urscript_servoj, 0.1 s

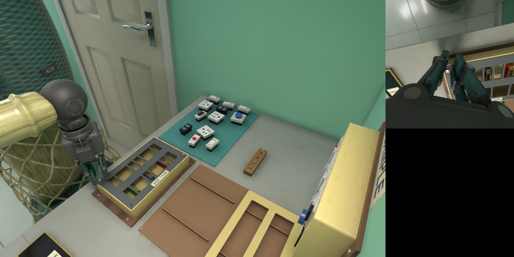R joints 93 61 81 135 -92 -84 -64, 519 -211 841, -2 1 -100, 68 73 0, 16. Torso joints 562. Camera 924 -485 1321, -31 70 -64, 93 37 -4
servoj([1.6213, 1.0734, 1.4201, 2.3500, -1.6099, -1.4690, -1.1124])
rq_move(220)
set_torso([0.562])

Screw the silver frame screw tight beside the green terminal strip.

servoj([1.6426, 1.0825, 1.4152, 2.3543, -1.5875, -1.4892, -1.5554])
set_torso([0.554])
